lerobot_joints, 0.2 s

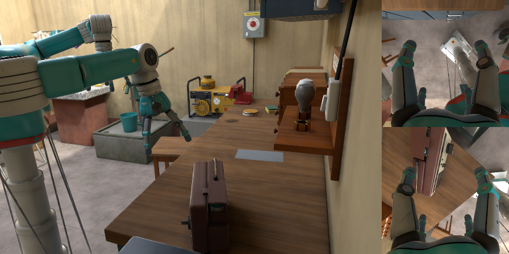R joints 45 87 -39 111 84 -85 -90, 435 -445 1122, 20 -5 -98, -56 81 -16, 126, tips 0 -73 123, 73 0 123, 0 73 123, -73 0 123. L joints 107 21 -72 91 -72 91 3, 351 -49 1215, 0 0 -100, 0 -100 0, 126, tips 0 73 123, 73 0 123, 0 -73 123, -73 0 123. Torso joints 580. Camera 238 -1133 1386, 35 88 -32, 92 -38 -5
{"right_j1.pos": 44.8, "right_j2.pos": 86.8, "right_j3.pos": -38.7, "right_j4.pos": 111.0, "right_j5.pos": 84.1, "right_j6.pos": -84.7, "right_j7.pos": -89.6, "right_grip.pos": 100, "right_thumb_x.pos": 0.0, "right_thumb_y.pos": -73.3, "right_thumb_z.pos": 123.0, "right_index_x.pos": 72.8, "right_index_y.pos": 0.0, "right_index_z.pos": 123.0, "right_middle_x.pos": 0.0, "right_middle_y.pos": 72.8, "right_middle_z.pos": 123.1, "right_ring_x.pos": -72.8, "right_ring_y.pos": 0.0, "right_ring_z.pos": 123.0, "left_j1.pos": 107.2, "left_j2.pos": 21.2, "left_j3.pos": -72.1, "left_j4.pos": 91.3, "left_j5.pos": -72.5, "left_j6.pos": 90.7, "left_j7.pos": 2.8, "left_grip.pos": 100, "left_thumb_x.pos": 0.0, "left_thumb_y.pos": 72.7, "left_thumb_z.pos": 123.1, "left_index_x.pos": 72.8, "left_index_y.pos": 0.0, "left_index_z.pos": 123.1, "left_middle_x.pos": 0.0, "left_middle_y.pos": -72.8, "left_middle_z.pos": 123.1, "left_ring_x.pos": -72.8, "left_ring_y.pos": 0.0, "left_ring_z.pos": 123.1, "t1.pos": 579.7}

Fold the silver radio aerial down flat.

{"done": true}
